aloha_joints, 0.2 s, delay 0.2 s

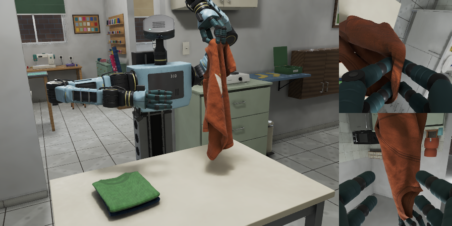R joints 101 92 -102 132 -9 24 7, 442 -141 302, 44 89 -6, -90 45 0, 50, tips 19 -33 131, 19 33 131, -19 34 131, -19 -33 131. L joints 140 11 -88 67 -83 105 74, 495 48 510, 59 11 -80, 74 31 59, 0, tips 17 8 132, 19 -7 133, -19 -6 133, -19 9 133. Torso joints 633. Base. Camera 1395 -575 548, -87 40 -27, 42 90 -4
[2.443, 0.196, -1.530, 1.173, -1.451, 1.827, 1.300, 0.00, 0.017, 0.008, 0.132, 0.019, -0.007, 0.133, -0.019, -0.006, 0.133, -0.019, 0.009, 0.133, 1.768, 1.599, -1.783, 2.299, -0.149, 0.412, 0.121, 0.44, 0.019, -0.033, 0.131, 0.019, 0.033, 0.131, -0.019, 0.034, 0.131, -0.019, -0.033, 0.131, 0.633, 0.000, 0.000, 0.000]

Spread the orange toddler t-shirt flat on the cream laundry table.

[2.482, 0.102, -1.636, 1.076, -1.388, 1.848, 1.542, 0.00, 0.019, -0.023, 0.112, 0.019, 0.036, 0.098, -0.019, 0.036, 0.098, -0.019, -0.032, 0.100, 1.756, 1.607, -1.798, 2.319, -0.121, 0.374, 0.071, 0.44, 0.019, -0.032, 0.131, 0.019, 0.033, 0.131, -0.019, 0.034, 0.131, -0.019, -0.034, 0.131, 0.632, 0.000, 0.000, 0.000]
